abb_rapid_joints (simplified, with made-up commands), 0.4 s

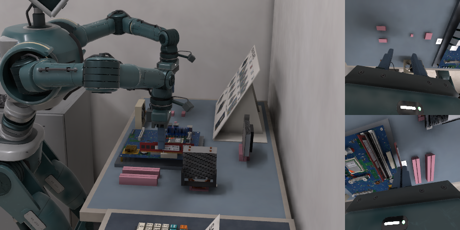R joints 105 44 -114 112 -84 75 -109, 420 -179 88, 0 -1 -100, -11 -99 1, 2. L joints 101 57 -101 108 95 -86 33, 441 265 124, 0 0 -100, -29 -96 0, 49. Torso joints 345. Base. Camera 448 -1676 708, 0 94 -33, 100 0 0
T_ROB_R: MoveAbsJ [105.5,44.0,-113.5,111.9,-84.2,74.8,-108.8], v10, fine, tool0;
T_ROB_R: g_MoveTo 2.2;
T_ROB_L: MoveAbsJ [101.0,57.3,-101.5,107.8,94.7,-86.1,32.9], v10, fine, tool0;
T_ROB_L: g_MoveTo 48.8;
Set_torso [344.8];
Set_base [0.0,0.0,0.0];

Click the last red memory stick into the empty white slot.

T_ROB_R: MoveAbsJ [102.6,33.5,-112.1,101.9,-82.7,73.2,-108.4], v200, fine, tool0;
T_ROB_R: g_MoveTo 0.2;
T_ROB_L: MoveAbsJ [101.0,57.3,-101.4,107.8,94.7,-86.2,32.9], v10, fine, tool0;
Set_base [0.0,0.1,0.0];
